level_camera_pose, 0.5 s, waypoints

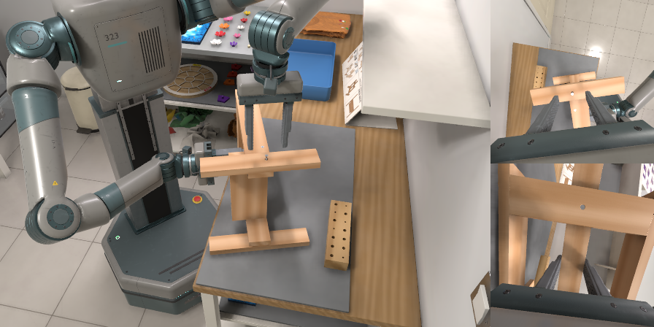R 15 860 873, 99 0 11, -1 -100 6, 50. L 44 640 709, 0 100 -6, -99 -1 -11, 66. Base. Camera 1818, -1 71 71, 100 1 0
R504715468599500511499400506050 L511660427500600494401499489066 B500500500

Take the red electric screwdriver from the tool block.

R503715466600500510500400506040 B497501503
